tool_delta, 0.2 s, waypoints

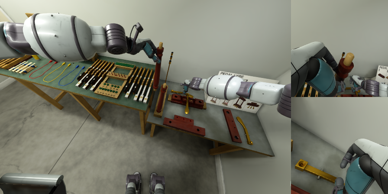R 383 743 629, -3 100 3, 28 -2 96, 16, tips 24 33 133, 26 84 135, 9 54 93. L 72 312 499, 73 68 -9, -11 -1 -99, 9, tips 21 -39 153, 23 -80 154, 9 -56 79. Base. Camera 789, 0 81 59, 100 0 0

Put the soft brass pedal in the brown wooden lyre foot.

R500500500500500500499t500500500i500501500m500500500 L500500500500500500491t504476492i504524491m500500500 B500500500
